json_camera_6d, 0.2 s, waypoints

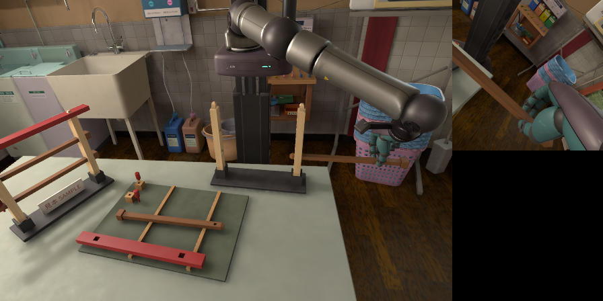R 419 24 761, 16 80 58, 10 -60 80, 11, tips 16 35 124, 21 61 125, 3 59 125, -10 40 66, -21 39 60. Base. Camera 590, -8 -83 -55
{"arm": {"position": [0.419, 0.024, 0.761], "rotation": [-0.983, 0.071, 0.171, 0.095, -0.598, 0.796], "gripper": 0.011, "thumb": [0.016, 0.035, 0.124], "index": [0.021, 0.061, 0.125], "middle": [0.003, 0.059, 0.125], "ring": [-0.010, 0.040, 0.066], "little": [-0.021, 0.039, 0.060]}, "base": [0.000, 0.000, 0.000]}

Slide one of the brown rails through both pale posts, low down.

{"arm": {"position": [0.383, 0.021, 0.770], "rotation": [-0.983, 0.071, 0.171, 0.095, -0.601, 0.794], "gripper": 0.000, "thumb": [0.015, 0.048, 0.119], "index": [0.021, 0.054, 0.123], "middle": [0.004, 0.052, 0.121], "ring": [-0.010, 0.040, 0.067], "little": [-0.021, 0.039, 0.060]}, "base": [0.000, 0.000, 0.000]}
